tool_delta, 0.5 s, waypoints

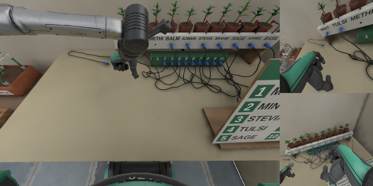R 289 -17 194, -62 76 21, 52 20 83, 14, tips 17 26 106, 17 68 108, 6 43 74, -10 41 66, -22 39 60. L -42 284 302, 8 100 -1, 59 -5 -80, 26, tips 16 -19 107, 16 -76 108, 6 -44 74, -10 -40 66, -21 -39 59. Base. Head 0 43. Camera 408, 0 82 57, 100 0 0

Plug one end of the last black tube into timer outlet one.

R500500500t500500499i499500500m500500500r500499500l500500500 L480481502485506451491t501495499i500508500m500500500r500500500l500500500 B500500500
